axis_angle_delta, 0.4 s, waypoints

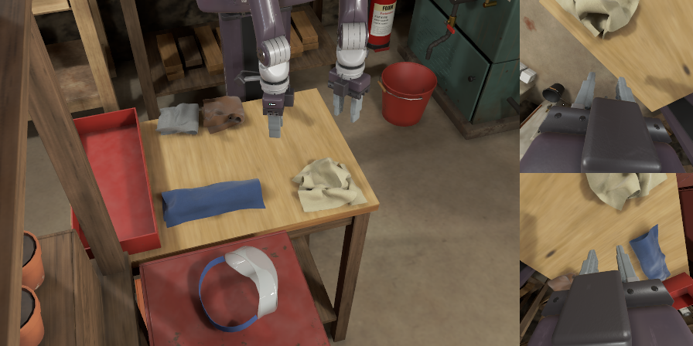R 504 -101 933, 8 0 -100, 92 -38 7, 36. L 502 91 935, 9 0 -100, -82 -57 -7, 40. Base. Camera 1491 -367 1874, -66 15 -74, 24 97 -3

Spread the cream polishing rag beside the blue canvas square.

right position: 2.4 0.5 -1.9; rotation: -0.08 0.05 1.00 16.4
left position: 1.5 -0.4 -1.9; rotation: 0.05 0.11 -0.99 7.6
base: 0.0 0.0 0.0
